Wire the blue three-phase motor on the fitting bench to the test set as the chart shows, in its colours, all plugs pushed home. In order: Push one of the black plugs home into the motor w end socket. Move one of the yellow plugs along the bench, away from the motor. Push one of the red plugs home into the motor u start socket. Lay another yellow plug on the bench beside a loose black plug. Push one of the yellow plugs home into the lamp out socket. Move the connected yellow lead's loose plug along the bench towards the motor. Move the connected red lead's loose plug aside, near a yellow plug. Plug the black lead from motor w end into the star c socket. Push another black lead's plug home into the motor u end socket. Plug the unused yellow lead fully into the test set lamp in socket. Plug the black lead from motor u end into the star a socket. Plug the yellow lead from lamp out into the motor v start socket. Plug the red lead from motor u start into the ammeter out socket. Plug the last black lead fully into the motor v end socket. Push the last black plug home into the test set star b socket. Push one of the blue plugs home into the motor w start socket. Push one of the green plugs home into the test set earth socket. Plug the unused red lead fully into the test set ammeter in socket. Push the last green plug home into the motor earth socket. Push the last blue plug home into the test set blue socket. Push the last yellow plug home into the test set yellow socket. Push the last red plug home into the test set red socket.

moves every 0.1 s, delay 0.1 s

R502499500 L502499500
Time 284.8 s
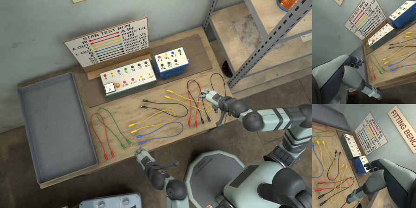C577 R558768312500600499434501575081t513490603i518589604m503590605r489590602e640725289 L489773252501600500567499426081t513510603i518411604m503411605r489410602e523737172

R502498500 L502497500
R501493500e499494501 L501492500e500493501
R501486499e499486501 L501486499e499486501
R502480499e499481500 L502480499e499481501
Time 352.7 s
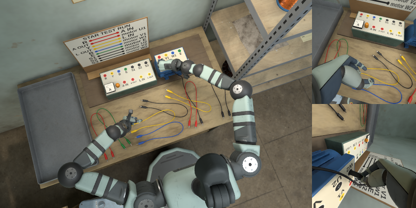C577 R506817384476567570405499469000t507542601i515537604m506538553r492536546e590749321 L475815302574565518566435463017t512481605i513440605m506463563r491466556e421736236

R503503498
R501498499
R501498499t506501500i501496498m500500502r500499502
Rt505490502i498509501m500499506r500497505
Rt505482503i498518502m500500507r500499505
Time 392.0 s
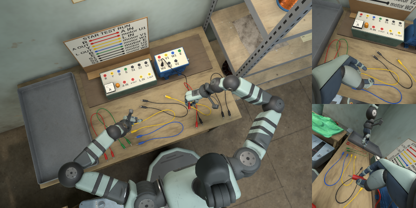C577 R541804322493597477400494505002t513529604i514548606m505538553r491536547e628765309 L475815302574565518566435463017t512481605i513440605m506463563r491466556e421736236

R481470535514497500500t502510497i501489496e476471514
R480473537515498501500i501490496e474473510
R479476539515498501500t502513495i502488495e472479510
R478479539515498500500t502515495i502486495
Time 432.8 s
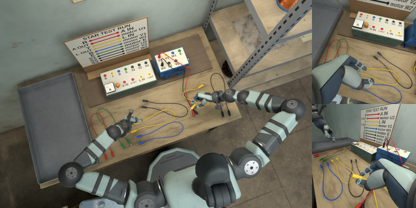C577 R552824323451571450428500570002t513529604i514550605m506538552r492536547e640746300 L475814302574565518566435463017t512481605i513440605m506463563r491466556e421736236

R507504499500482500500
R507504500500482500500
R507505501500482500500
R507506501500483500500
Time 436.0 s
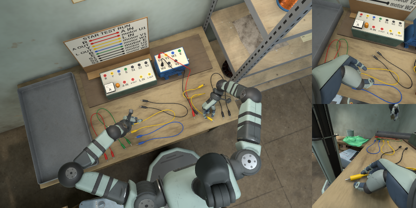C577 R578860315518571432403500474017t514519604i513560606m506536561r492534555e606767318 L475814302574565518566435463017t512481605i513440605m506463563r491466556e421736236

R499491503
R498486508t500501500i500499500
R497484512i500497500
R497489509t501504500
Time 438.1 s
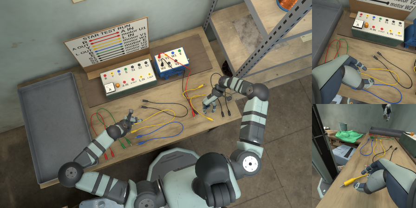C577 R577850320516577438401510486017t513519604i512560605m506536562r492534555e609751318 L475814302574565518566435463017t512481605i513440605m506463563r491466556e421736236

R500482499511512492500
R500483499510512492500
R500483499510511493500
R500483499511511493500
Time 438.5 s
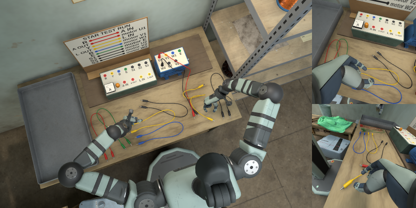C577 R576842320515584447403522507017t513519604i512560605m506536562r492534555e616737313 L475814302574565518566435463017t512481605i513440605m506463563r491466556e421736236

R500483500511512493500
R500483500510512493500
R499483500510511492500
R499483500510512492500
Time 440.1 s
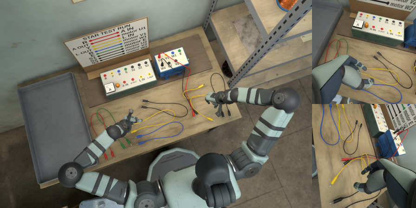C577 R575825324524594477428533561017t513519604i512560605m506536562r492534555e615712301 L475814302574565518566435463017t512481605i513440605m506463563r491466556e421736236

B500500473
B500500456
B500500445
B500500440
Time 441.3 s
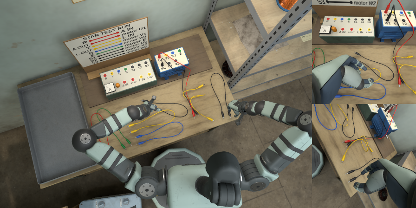C577 R602825313517594472446533578017t513519604i512560605m506536562r492534555e636712279 L501814317575566498555436446017t512481605i513440605m506463563r491466556e432735268

L539502523510502503500
L542506525510503503500
L541508525511502503500
L539510524511502504500
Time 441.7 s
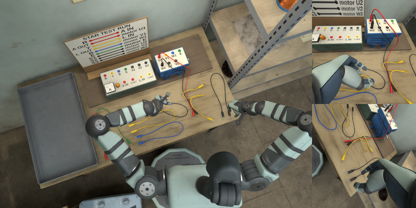C577 R603825313517594472446533578017t513519604i512560605m506536562r492534555e636712279 L516815328572569505555446436017t512481605i513440605m506463563r491466556e446733282

L539512523511502504500e541513528
L539515523511502503500
L537517523511502503500
L536520522511502504500
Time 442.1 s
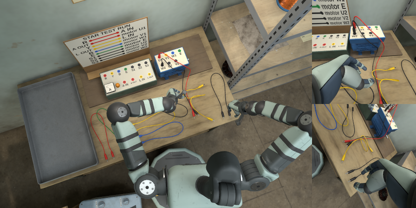C577 R603825313517594472446533578017t513519604i512560605m506536562r492534555e636712279 L534821339569572514556461427017t512481605i513440605m506463563r491466556e464738295

L535522521511502504500
L533525521511502503500
L531528520511502503500
L528531518511502504500
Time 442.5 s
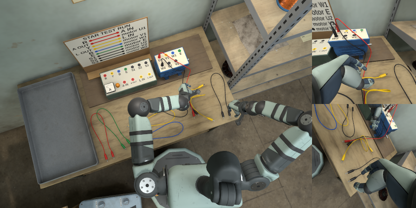C577 R603825313517594472446533578017t513519604i512560605m506536562r492534555e636712279 L550831350565572523555476420017t512481605i513440605m506463562r491466556e483747301

L525534516511502504500
L519535512510502503500
L513534508509502503500
L506527504507501502500
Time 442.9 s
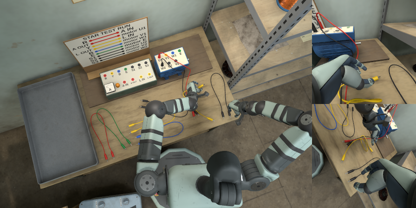C577 R603825313517594472446533578017t513519604i512560605m506536562r492534555e636712279 L561846357562572532552492415017t512481605i513440605m506463563r491466556e500762301

L502520501505501501500
L499510500
hold
L498500499
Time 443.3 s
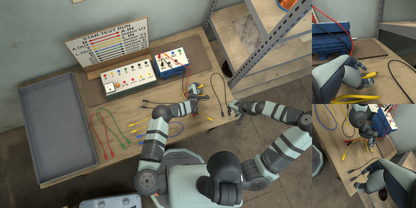C577 R603825313517594472446533578017t513519604i512560605m506536562r492534555e635712279 L564855359561570536551500414017t512481605i513440605m506463563r491466556e505770299

hold
hold
hold
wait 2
L497499500
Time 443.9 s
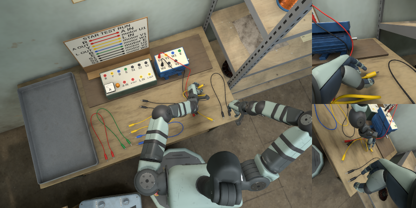C577 R603825313517594472446533578017t513519604i512560605m506536562r492534555e635712279 L564855359561570536551500414017t512481605i513440605m506463563r491466556e505771299

hold
hold
hold
L502499501
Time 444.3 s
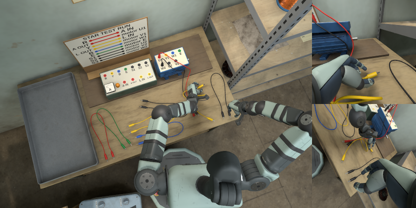C577 R603825313517594472446533578017t513519604i512560605m506536562r492534555e635712279 L563855359561570536551500414017t512481605i513440605m506463563r491466556e505770299

L504500504500499500500
L504503503
L503506501
L501507500
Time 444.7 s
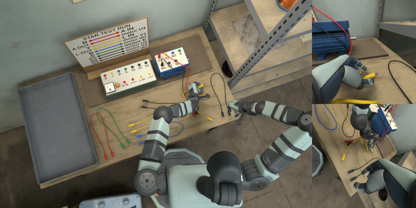C577 R603825313517594472446533578017t513519604i512560605m506536562r492534555e636712279 L565856361561571537552500414017t512481605i513440605m506463562r491466556e507772298

L499507499500499500500
L500504496
L502500494
L503499493
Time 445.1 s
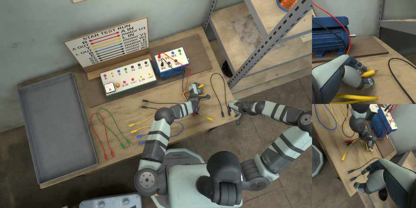C577 R603825313517594472446533578017t513519604i512560605m506536562r492534555e635712279 L565859360560571537553500415017t512481605i513440605m506463563r491466556e508775297

L503499494
L502499494
L502498494
L500494497
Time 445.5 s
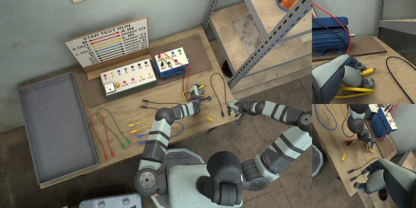C577 R603825313517594472446533578017t513519604i512560605m506536562r492534555e635712279 L567859358560571537552500415017t512481605i513440605m506463562r491466556e509775297

L496489501
L487488500
L480491497
L485495497
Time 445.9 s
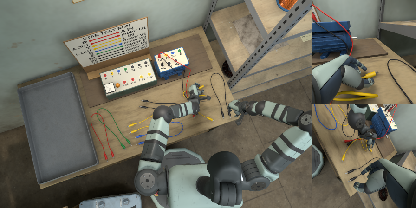C577 R603825313517594472446533578017t513519604i512560605m506536562r492534555e635712279 L564855358560571537553500415017t512481605i513440605m506463562r491466556e506771298

hold
L499499499
hold
hold
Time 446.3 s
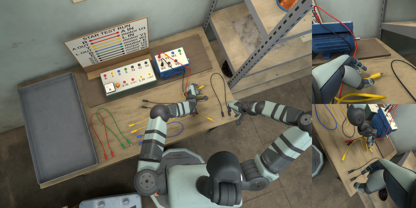C577 R603825313517594472446533578017t513519604i512560605m506536562r492534555e636712279 L561855358560571537553500415017t512481605i513440605m506463562r491466556e503769299

hold
hold
L503502502t500497500i500503500
L506505505500501500500t501495499i501504499r500500499
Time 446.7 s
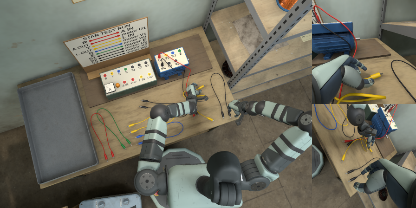C577 R603825313517594472446533578017t513519604i512560605m506536562r492534555e635712279 L561855358560571537553500415017t512481605i513440605m506463562r491466556e503769299

L507508505t502485497i502513497m500500498r500500498
L506508504501501500500t500499500i500501500m499500500r501500500
L504508502t500494499i500505499m500500499r500500499
L503506500t499506502i499495502m500500501r500500501
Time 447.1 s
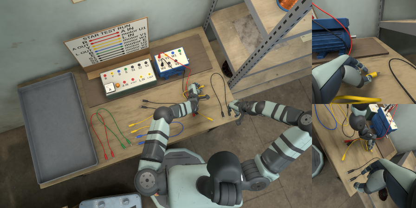C577 R603825313517594472446533578017t513519604i512560605m506536562r492534555e636712279 L564858360561571536551500414006t513473604i514447604m505463562r492466555e507773298

L500504499t499505501
Li499496501
Lt499505500
hold
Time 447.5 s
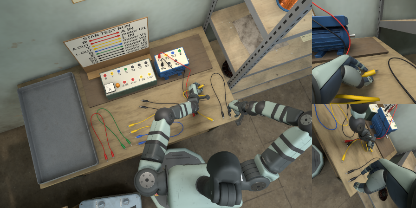C577 R603825313517594472446533578017t513519604i512560605m506536562r492534555e635712279 L565860361561570537551500414010t514477604i513444605m505463562r492466555e508775297

Li500498500
L499500497t498503500
L499499497i499498500
hold
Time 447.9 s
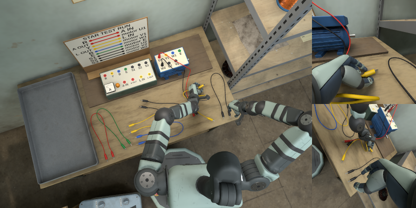C577 R603825313517594472446533578017t513519604i512560605m506536562r492534555e635712279 L565860360561570537551500414013t513479604i513443605m505463562r492466555e508775297

Lt499498500i500503500
Lt500492499i501507499m500500498r500500498
Lt501487497i502512497m500500497
Lr500500497
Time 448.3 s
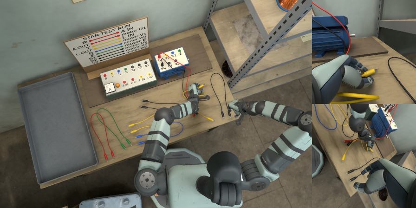C577 R603825313517594472446533578017t513519604i512560605m506536562r492534555e635712279 L565860360561571536551500414008t513476604i513447605m505463561r492466554e508775297

L499500499t501488496i502511496m500500497
L499501498t500495499i500505499r500500498
Lt500497500i500503500m500500497r500500498
Lt500495499i500504499r500500498
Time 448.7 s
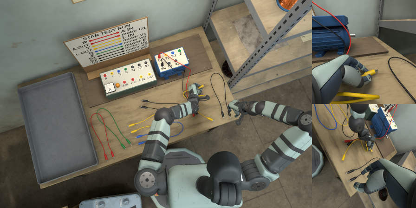C577 R603825313517594472446533578017t513519604i512560605m506536562r492534555e635712279 L565860360561570537551500414002t514471603i514450604m505463558r492466552e508775297

Lt500492498i501508498m500500497r500500498
Lt500490497i501510497r500500498
Lt500488496i502512496m500500498r500499498
Lt500486495i502514494m500499498r500499498
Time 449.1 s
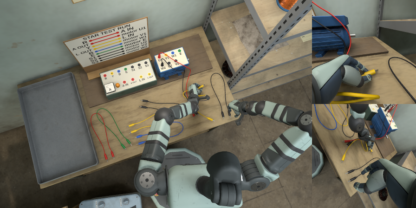C577 R603825313517594472446533578017t513519604i512560605m506536562r492534555e635712279 L565860360561570537551500414001t514470603i513450604m506463555r492466549e508775297

Lt501484494i503516493
L500494498500501501500r500499499
L500484496500502502500r500499499
L501471495502505505500t501487495i502513495m500500499
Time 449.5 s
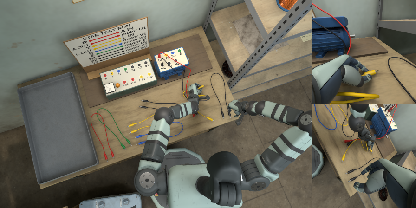C577 R603825313517594472446533578017t513519604i512560605m506536562r492534555e635712279 L565858360560571536550501414001t513470603i515451604m506462553r491465548e508775297

L501460493505509509500t500493498i500508498r500499499
L501455493506511512500t500495499i499506499
L500455493506512513500t501494498i500507497
L498455494506512513500t501494498i501506497
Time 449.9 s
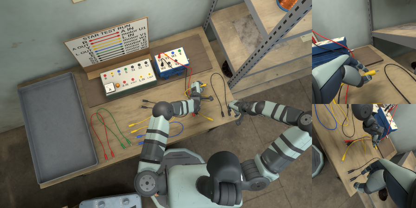C577 R603825313517594472446533578017t513519604i512560605m506536562r492534555e635712279 L565841357554577533537514408002t512471604i513450605m506462552r491464547e506759300

L496456494505512513500t501492498i501507498
L492457495505512513500
L489457496506512513500
L485458497506512513500
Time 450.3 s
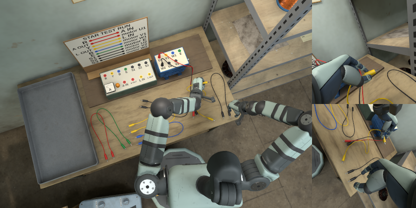C577 R603825313517594472446533578017t513519604i512560605m506536562r492534555e635712279 L563823356544584531516527405002t513470604i513450605m506462552r491463546e504739299

L481460498506511513500
L476462500506511513500
L472466502506512512500
L469469503506512512500
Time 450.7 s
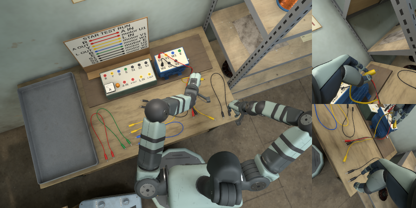C577 R603825313517594472446533578017t513519604i512560605m506536562r492534555e635712279 L554806356532589533493536407002t513470604i513450605m506462552r491463546e500721292

L466472504506512513500e475477486
L464476505505512513500
L462478507506512513500
L461482508506512513500
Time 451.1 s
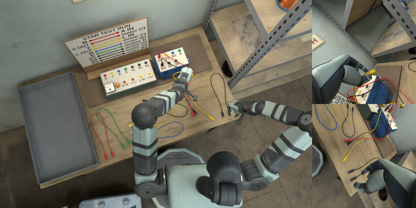C577 R603825313517594472446533578017t513519604i512560605m506536562r492534555e636712279 L539794358521591535469540414002t513470604i513450605m506462552r491463546e489710286

L460485508506512513500t499493498i501508497
L459488509506512513500
L459491510506511513500
L458495511506511513500
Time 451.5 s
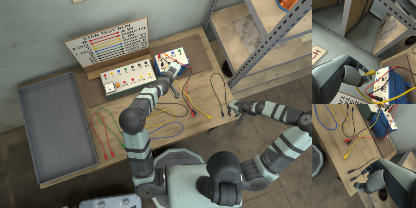C577 R603825313517594472446533578017t513519604i512560605m506536562r492534555e636712279 L521789362510591541447539425002t512471604i513451605m506462552r491463546e479706281

L458498511506512513500
L459503511506512513500t501490497i502508497
L459507512506512513500t500491498i501507498
L462514512506512513500t500491497i501508497
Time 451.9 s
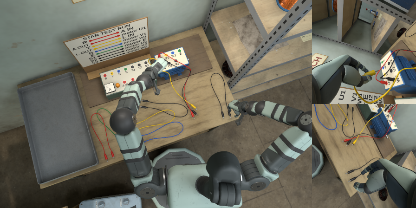C577 R603825313517594472446533578017t513519604i512560605m506536562r492534555e636712279 L502789368500588548427533440002t512471604i514451605m506462552r491463546e471708281

L467522511506511512500t501491497
L474530508506511513500t502489496i502511496
L483537505506511513500t501491497i501509497
L491541502506512513500t501492498i501508498
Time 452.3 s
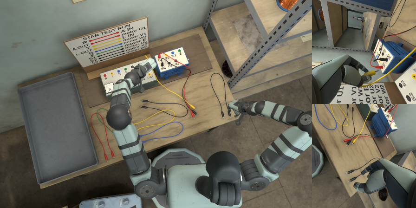C577 R603825313517594472446533578017t513519604i512560605m506536562r492534555e636712279 L489800373492582556413521456001t511470604i514451605m506462552r491463546e466717286

L496543500506512513500t501491497
L499542498506511512500t501492498
L500537498506509510500
L500531498504508508500
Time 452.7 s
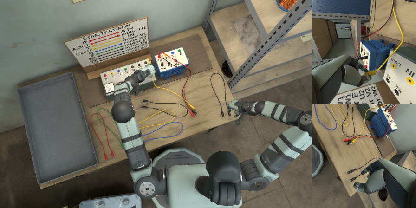C577 R603825313517594472446533578017t513519604i512560605m506536562r492534555e636712279 L487818374488575565404507474001t511470604i513450605m506462552r491463546e468730293

L500522498503505506500t501492497
L500513498502503504500
hold
hold
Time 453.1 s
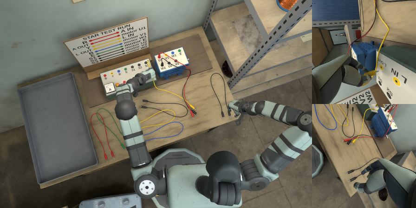C577 R603825313517594472446533578017t513519604i512560605m506536562r492534555e636712279 L487827374487572568402500481001t511470604i513450605m506462552r491463546e470738296

L500499499
hold
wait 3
L500499498
L501499498
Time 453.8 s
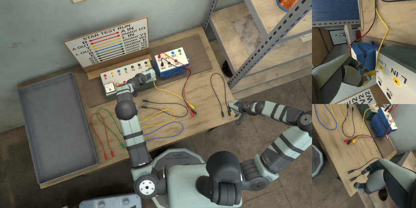C577 R603825313517594472446533578017t513519604i512560605m506536562r492534555e636712279 L487827374487572568402500481001t511470604i513450605m506462552r491463546e470738297

hold
hold
L500500498
L501502497500500498500e494506500
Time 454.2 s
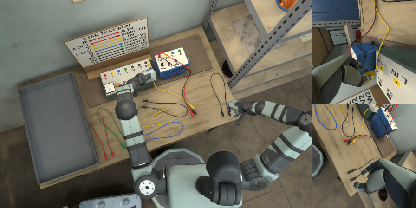C577 R603825313517594472446533578017t513519604i512560605m506536562r492534555e636712279 L488827374487572568402500481001t511470604i513450605m506462552r491463546e470738297

L502504496501500496500
L502504496501500496500
L501504497
L501503498
